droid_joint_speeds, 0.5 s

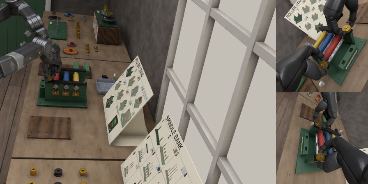R joints 124 42 -97 100 110 -58 -6, 524 -86 138, 0 -1 -100, 46 89 -1, 23, tips 14 27 124, 24 65 125, 6 65 125, -10 41 58, -21 40 52. L joints 132 37 -103 110 87 -61 49, 524 70 138, -1 0 -100, -89 46 1, 22, tips 16 -28 124, 24 -65 125, 6 -65 125, -10 -41 58, -21 -41 53. Torso joints 147. Base. Camera 559 -1701 918, 22 87 -45, 97 -17 15

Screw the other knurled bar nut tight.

[0.40, -0.26, -0.37, 0.36, -0.90, -0.34, 2.44, 0.91, 0.001, -0.002, 0.000, 0.000, 0.003, 0.002, 0.000, 0.002, 0.000, -0.001, 0.005, -0.004, -0.001, 0.002, -0.002, -0.59, -0.02, 0.61, -0.59, 0.93, -0.31, -2.41, 0.92, -0.002, 0.013, 0.004, 0.000, -0.006, 0.001, 0.000, -0.007, 0.004, -0.001, -0.002, -0.002, 0.000, -0.001, -0.002, 0.002, 0.000, 0.000, 0.000]
